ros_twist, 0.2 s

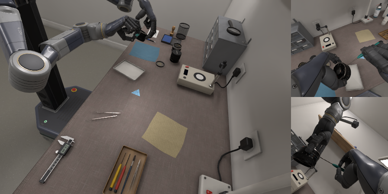R 517 11 257, 92 13 -36, 30 33 89, 0, tips 18 36 107, 19 54 108, 7 45 63, -10 43 56, -22 42 51. L 496 107 220, -23 -36 -91, -97 0 25, 55, tips 15 -13 124, 24 -83 125, 6 -84 125, -10 -43 55, -22 -42 51. Camera 685 -605 596, -8 65 -75, 94 30 16

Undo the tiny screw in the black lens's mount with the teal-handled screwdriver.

right_twist: {linear: {x: -0.003, y: -0.002, z: 0.007}, angular: {x: 0.05, y: -0.54, z: 0.19}}
right_gripper: {position: 0.000}
right_thumb: {thumb_x: 0.000, thumb_y: 0.000, thumb_z: 0.000}
right_index: {index_x: 0.000, index_y: 0.000, index_z: 0.000}
right_middle: {middle_x: 0.000, middle_y: 0.000, middle_z: 0.000}
right_ring: {ring_x: 0.000, ring_y: 0.000, ring_z: 0.000}
right_little: {little_x: 0.000, little_y: 0.000, little_z: 0.000}
left_twist: {linear: {x: 0.000, y: 0.000, z: 0.000}, angular: {x: 0.00, y: 0.00, z: 0.00}}
left_gripper: {position: 0.040}
left_thumb: {thumb_x: 0.000, thumb_y: 0.000, thumb_z: 0.000}
left_index: {index_x: 0.000, index_y: 0.000, index_z: 0.000}
left_middle: {middle_x: 0.000, middle_y: 0.000, middle_z: 0.000}
left_ring: {ring_x: 0.000, ring_y: 0.000, ring_z: 0.000}
left_little: {little_x: 0.000, little_y: 0.000, little_z: 0.000}
